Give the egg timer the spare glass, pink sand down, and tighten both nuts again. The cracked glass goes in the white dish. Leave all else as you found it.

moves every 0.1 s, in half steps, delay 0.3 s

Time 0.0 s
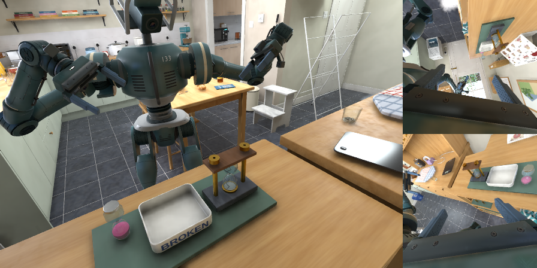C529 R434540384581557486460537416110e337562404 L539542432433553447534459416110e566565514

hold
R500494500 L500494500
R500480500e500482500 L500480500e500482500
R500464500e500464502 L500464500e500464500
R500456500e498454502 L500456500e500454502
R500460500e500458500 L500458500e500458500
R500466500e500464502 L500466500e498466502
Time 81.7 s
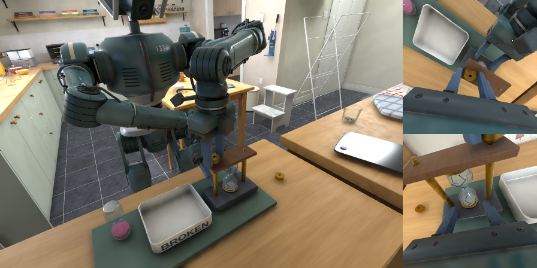C529 R510598355542554427413501450060e428538360 L502572345500600500573500568035e535512412

L502500498500620502500
L502502500500618500500e502500502
L502502498498620500500
L500500498498620502500
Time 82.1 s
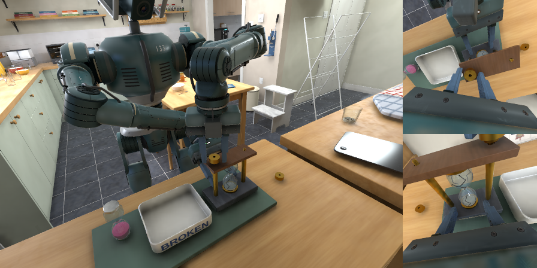C529 R510598355542554427413501450060e428538360 L502572345500600500597500475035e536515411

L500502500500620502500
L502502498500620500500
L502502498500620500500
L500502498500622500500
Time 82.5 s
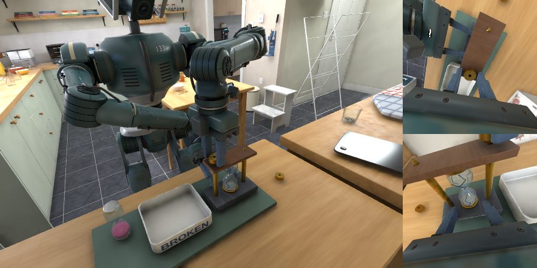C529 R510598355542554427413501450060e428538360 L502572345500600500552500415035e536516412

L500502500500622500500
L500500500500620502500
L502500498500618502500
L502502498500620500500
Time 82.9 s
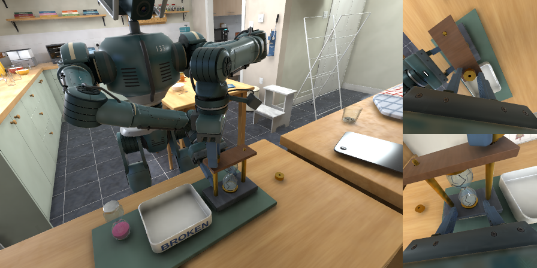C529 R510598355542554427413501450060e428538360 L502572345500600500466500406035e537518411

L500502498500622500500
L500502498500620500500
L502502498500610500486
L500502498500570500500
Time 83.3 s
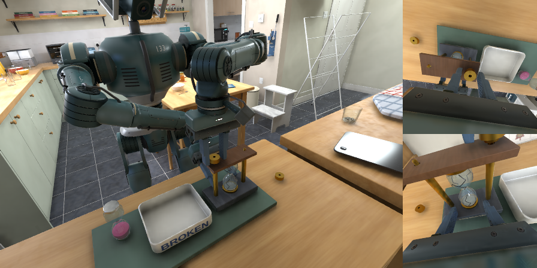C529 R510598355542554427413501450060e428538360 L502572345500600500406500467035e537520411

hold
L500500498500504500500
L502500498500492500500
L500500498500450500500e500490502
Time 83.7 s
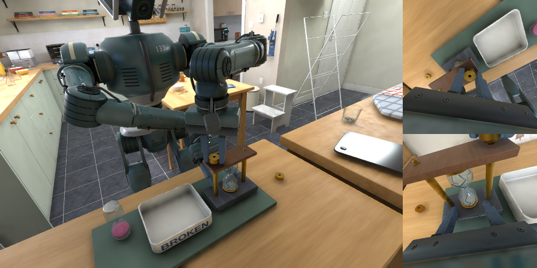C529 R510598355542554427413501450060e428538360 L502572345500600500405500530026e537521411

L500500498500406500500
L500500498500386500500
L500500498500382500500
L500500498502380500500
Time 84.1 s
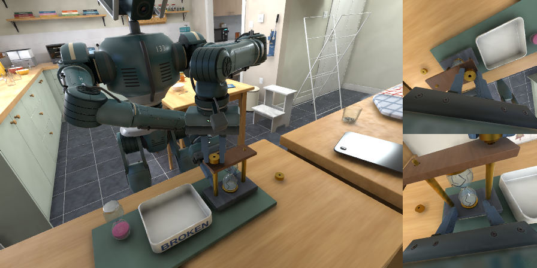C529 R510598355542554427413501450060e428538360 L502572345500600500400500495026e537519411

L500500498502378500500
L500500498500380498500
L500500498500380498500
L500500498502380500500
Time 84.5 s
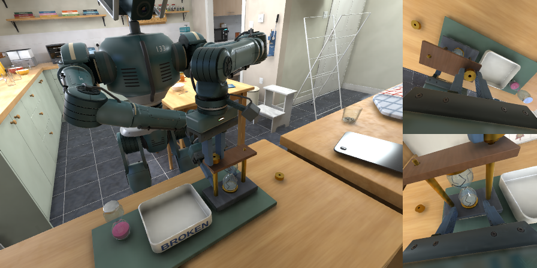C529 R510598355542554427413501450060e428538360 L502572345499600500440500420026e537519411

L500500498502378500500e498486502
L500500498500380500500
L500500498500378498500
L500500498502380500500
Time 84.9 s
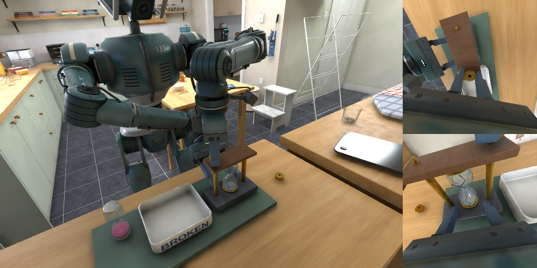C529 R510598355542554427413501450060e428538360 L502572345500600500524500403026e536517411

L500500498500382500500
L500500498500378500500
L500500498502380500500
L500500498502380498500
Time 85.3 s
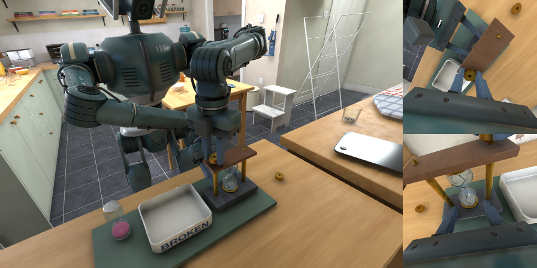C529 R510598355542554427413501450060e428538360 L502572345500600500585500447026e536516412

L500500498500380498500
L500500498500378498500e496484502
L500500498500380500500
L500500498500380500500
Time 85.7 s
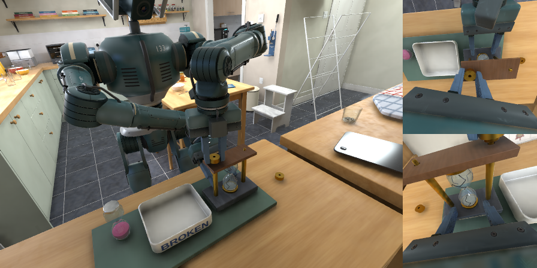C529 R510598355542554427413501450060e428538360 L502572345500600500590500543026e536514412

L500500498502378500500
L500500498502380500500
L500500498502382498500
L500500498502380498500e490480501
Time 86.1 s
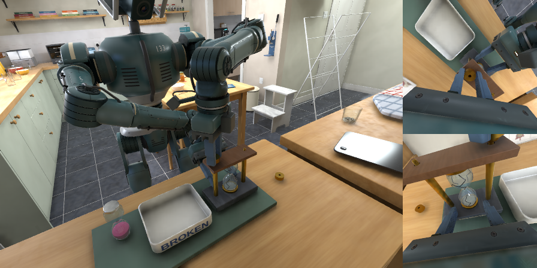C529 R510598355542554427413501450060e428538360 L502572345500600500523500597026e535511412

L500500498502386500500
L500500498500430500500
L500500498500472500500
hold
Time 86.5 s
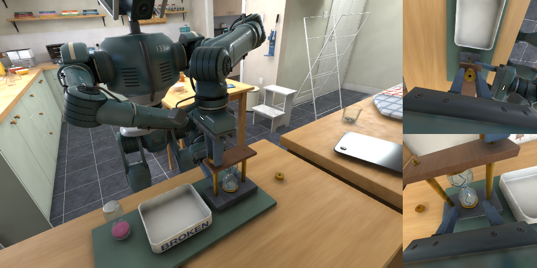C529 R510598355542554427413501450060e428538360 L502572345500600500450500587026e534508412

hold
L500500498500500500510
hold
hold
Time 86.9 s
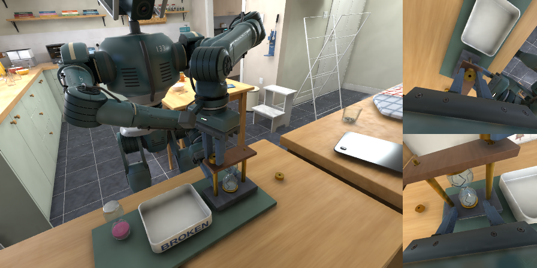C529 R510598355542554427413501450060e428538360 L502572345500600500432500574026e533507412

hold
L502502500500508500500
L502502500500546500500
L500502498500588500500
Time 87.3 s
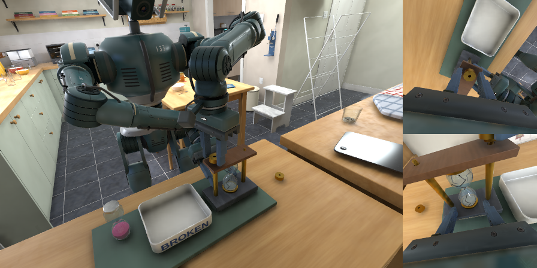C529 R510598355542554427413501450060e428538360 L502571345500600500432500574036e533507412

L500502498500610502500
L502502498500614502500
L502500500500612500500
L500500498500614500500
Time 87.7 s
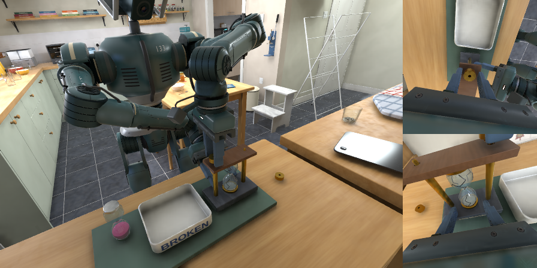C529 R510598355542554427413501450060e428538360 L502572345500600500480500598036e534509412

L500502498500614500500
L502502498500612500500
L500502500500614500500
L500502500500614500500
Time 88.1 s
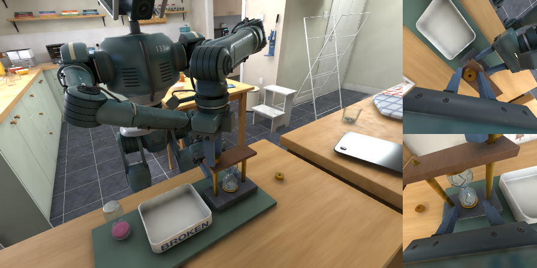C529 R510598355542554427413501450060e428538360 L502571345500600500551500586036e535511412

L500502498500614502500
L502500498500612502500
L502502498500614502500
L500502498500614500500e500504500
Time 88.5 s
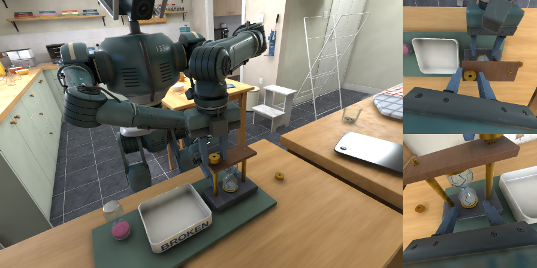C529 R510598355542554427413501450060e428538360 L502572345500600500598500520036e536514412

L500502498498616500500
L500500498498614502500
L502502500500612502500
L502502498500614500500
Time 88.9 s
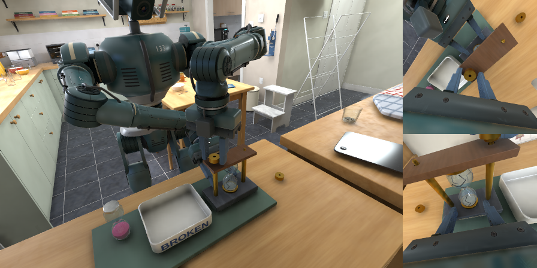C529 R510598355542554427413501450060e428538360 L502572345500600500573500432036e536516411

L502502498500614500500
L500500498500608500486
L500500498500568500500
L500502500500526500500
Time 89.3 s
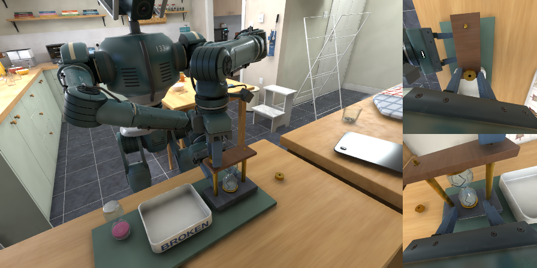C529 R510598355542554427413501450060e428538360 L502572345500600500500500400036e536518411

L500502498
L500502498500492500500
L500502498500454500500
L500502498502414500500e498488502
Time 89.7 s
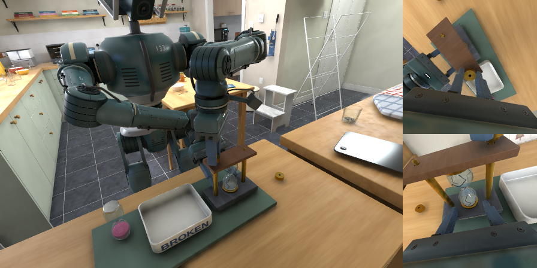C529 R510598355542554427413501450060e428538360 L502571345500600500470500405026e537518411

L500502498502394500500
L500502498500388500500
L500502498500388500500
L500502498500388500500
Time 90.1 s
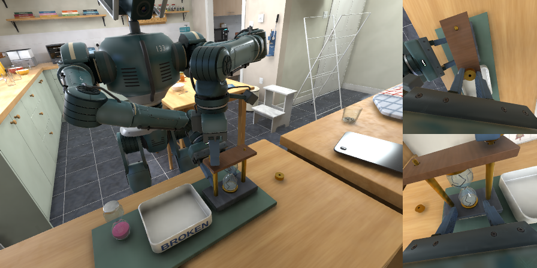C529 R510598355542554427413501450060e428538360 L502571345500600500512500401026e536517411

L500502498502388500500
L500502498502390500500
L500502498500390498500
L500502498500388498500
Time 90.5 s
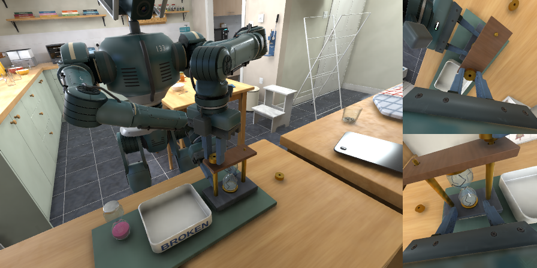C529 R510598355542554427413501450060e428538360 L502571345499600500587501450026e536515412

L500500498500388500500
L500500498502388500500e496486502
L500500498502390500500
L500500498500388498500
